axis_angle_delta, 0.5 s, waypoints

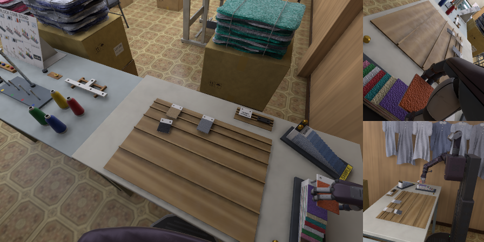R 325 -388 888, 3 -4 -100, 20 98 -3, 54, tips 12 6 105, 20 73 106, 5 73 105, -9 36 47, -18 35 43. Base. Head 15 54. Camera 120 16 1437, 56 16 -81, 26 -96 0

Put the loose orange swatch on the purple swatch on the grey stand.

position: 0.0 0.0 -0.9; rotation: -0.26 0.96 -0.03 0.3; gripper: 3.9; thumb: 0.0 0.8 0.0; index: -0.1 -0.4 0.0; middle: 0.0 -0.4 0.0; ring: 0.0 0.0 0.0; little: 0.0 -0.1 0.1
base: 0.0 0.0 0.0
